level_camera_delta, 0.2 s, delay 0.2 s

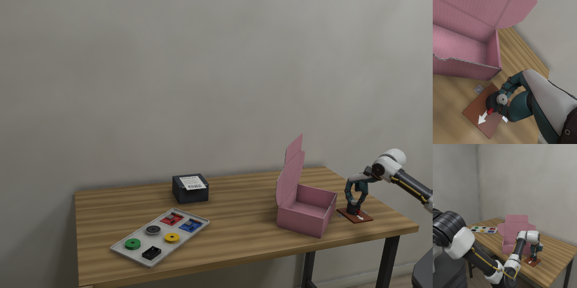R 551 654 1342, 0 100 0, -56 0 83, 17, tips 14 30 124, 24 63 125, 6 63 124, -10 41 57, -22 41 52. Base. Camera 1510, 1 32 95, 100 -4 0

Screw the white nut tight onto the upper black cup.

R499500501500601500485t503515496i499492498m500494498r499501499l500501499 B500500500
